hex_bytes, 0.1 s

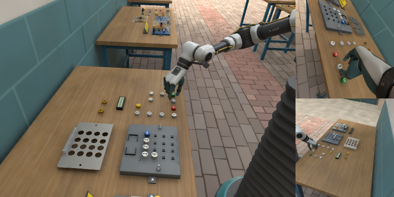R 138 565 831, -1 100 0, -75 -1 -66, 20, tips 15 23 124, 15 71 126, 6 43 74, -9 40 66, -21 39 59. Base. Camera 608, 1 58 82, 100 -2 0

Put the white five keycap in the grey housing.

7FC7FE806800800800CC1800800800800800800800800800800800800800800800800800800
